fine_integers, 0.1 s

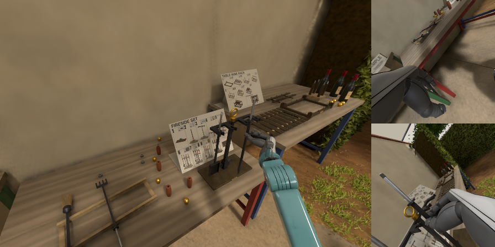R 597 -405 982, 97 25 -9, 24 -97 -3, 3, tips 15 37 124, 20 54 126, 4 55 125. L 95 419 611, 0 0 -100, -100 0 0, 49, tips 15 -15 124, 21 -79 126, 4 -79 125. Base. Head -15 31. Camera 176 -24 1335, 83 -23 -51, -26 -96 0
59736,-40458,98178,-21720,-2373,-19846,255,1479,3669,12391,1975,5361,12581,420,5488,12508,9488,41929,61056,22243,-22164,37,4946,1517,-1470,12418,2104,-7910,12556,416,-7921,12537,0,0,0,-2671,5373

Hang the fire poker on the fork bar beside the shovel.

60058,-40923,93359,-22094,-1963,-19971,0,1904,5657,11594,1956,3918,11977,420,4849,12230,9486,41932,61063,22245,-22165,41,4942,1529,-1417,12418,2101,-7919,12554,420,-7927,12533,2,10,1,-2661,5378
